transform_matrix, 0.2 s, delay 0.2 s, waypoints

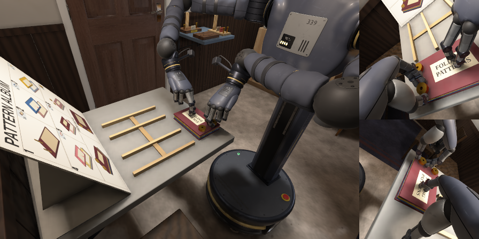R 454 -154 37, 2 5 -100, -4 100 5, 96, tips 15 -12 123, 24 106 124, 6 106 125, -10 41 66, -21 39 60. L 415 -13 44, 0 0 -100, -97 -25 0, 20, tips 15 -29 124, 24 -65 125, 6 -64 125, -10 -40 66, -21 -39 59. Base. Camera 800 366 451, -42 -67 -61, -86 51 4
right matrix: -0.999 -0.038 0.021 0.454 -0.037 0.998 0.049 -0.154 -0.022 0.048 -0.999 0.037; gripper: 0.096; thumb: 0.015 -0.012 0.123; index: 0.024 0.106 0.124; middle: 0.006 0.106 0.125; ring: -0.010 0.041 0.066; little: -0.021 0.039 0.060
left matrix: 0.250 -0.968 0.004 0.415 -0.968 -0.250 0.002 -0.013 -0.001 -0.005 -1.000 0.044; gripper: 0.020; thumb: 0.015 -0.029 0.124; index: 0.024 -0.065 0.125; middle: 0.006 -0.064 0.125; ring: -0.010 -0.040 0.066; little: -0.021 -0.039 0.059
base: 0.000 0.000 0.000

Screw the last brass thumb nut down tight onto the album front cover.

right matrix: -0.999 -0.034 -0.002 0.453 -0.034 0.999 0.007 -0.158 0.001 0.007 -1.000 0.023; gripper: 0.088; thumb: 0.015 -0.011 0.124; index: 0.024 0.105 0.125; middle: 0.005 0.096 0.128; ring: -0.010 0.041 0.065; little: -0.021 0.039 0.059
left matrix: 0.008 -1.000 0.004 0.417 -1.000 -0.008 0.001 -0.013 -0.001 -0.004 -1.000 0.042; gripper: 0.004; thumb: 0.016 -0.040 0.122; index: 0.023 -0.057 0.124; middle: 0.006 -0.057 0.123; ring: -0.010 -0.040 0.063; little: -0.021 -0.039 0.056
